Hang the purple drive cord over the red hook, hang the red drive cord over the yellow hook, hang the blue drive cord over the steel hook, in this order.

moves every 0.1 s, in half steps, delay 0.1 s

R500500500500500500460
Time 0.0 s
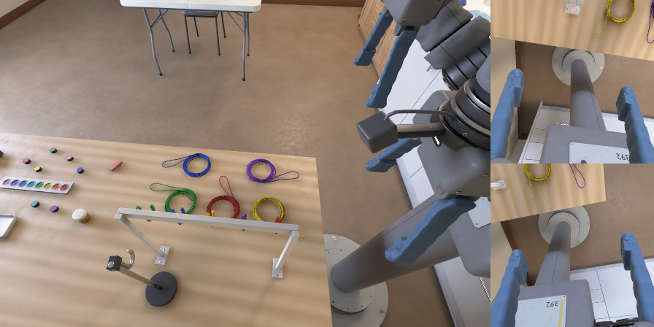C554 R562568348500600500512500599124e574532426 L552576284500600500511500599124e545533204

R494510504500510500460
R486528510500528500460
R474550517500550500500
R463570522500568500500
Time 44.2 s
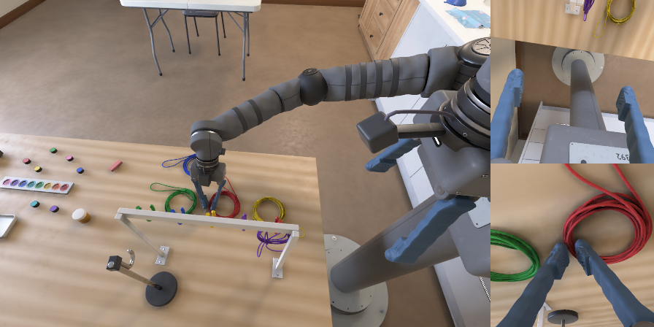C554 R470673332493595468598500480010e548600391 L552576284500600500511500599124e545533204

R509500570510546495500
R510500571510548495500
R510500571510548495500
R513502570510548495500
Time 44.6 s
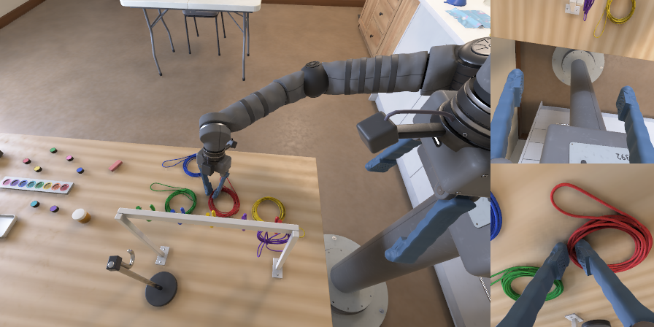C554 R472673343488596476589500454010e552600400 L552576284500600500511500599124e545533204

R515502568509548492500
R517502569509548492500
R517500569509546492500
R518500567507546492500
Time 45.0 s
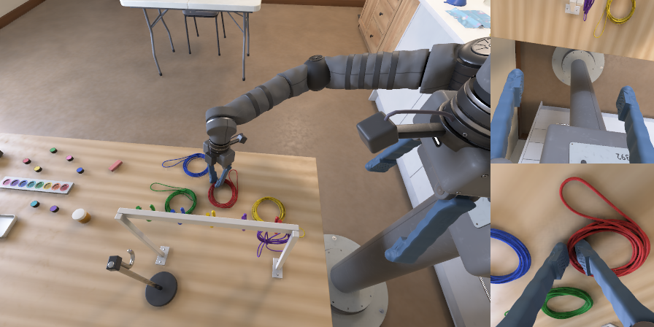C554 R474673355486598485573500431010e555599407 L552576284500600500511500599124e545533204

R518500567507546492500
R521502566506548489500
R522502566506548489500
R526502563506548489500
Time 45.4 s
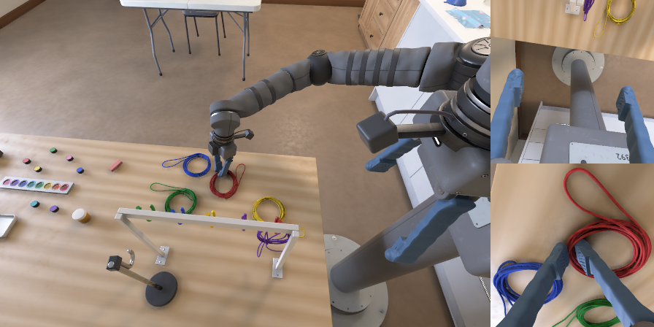C554 R478673366487599492552500415010e558598412 L552576284500600500511500599124e545533204

R527500564506548489500
R531500561506546489500
R533500561504546489500e521504526
R534502557502546488500
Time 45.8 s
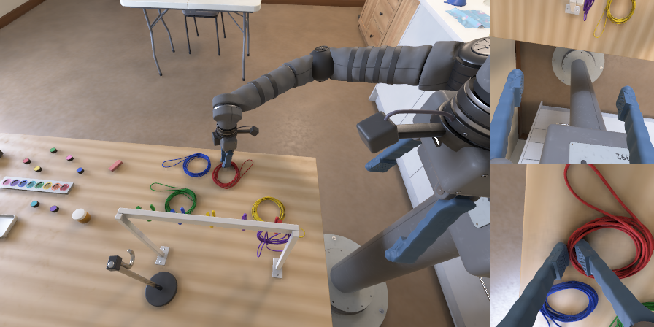C554 R482673376492600498527500404010e560597417 L552576284500600500511500599124e545533204

R534502557501546490509
R531502559497542491500
R529500564492534491530
R525502571480522491500
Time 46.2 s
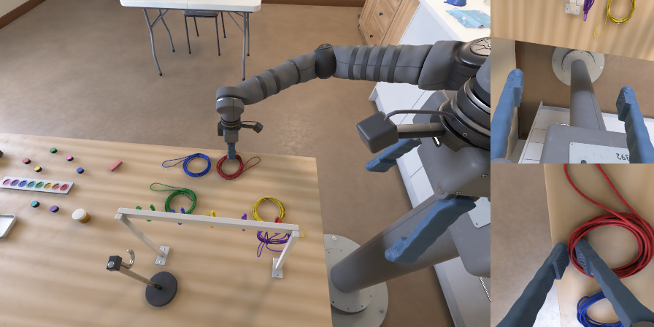C554 R487673386498600499501499400010e564598421 L552576284500600500511500599124e545533204

R522504573470510490532
R518508554463502486500
R515508526459496484500
R510508501458494482500
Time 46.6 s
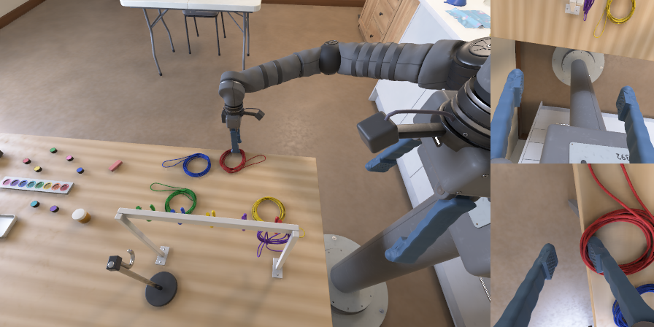C554 R491674397503599485491486401042e570599427 L552576284500600500511500599124e545533204

R507504485457492484500
R503506478457492484500
R499506470456492486497
R498506461456492488497
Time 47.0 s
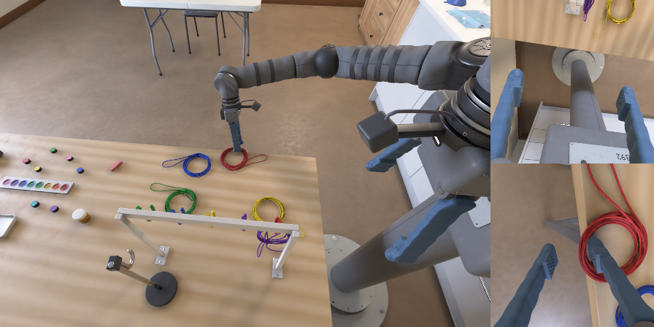C554 R493675396514591462492463408042e566600423 L552576284500600500511500599124e545533204

R497506459457494490500
R499502472468496496500
R500496487480498498500
R501490503492500499473
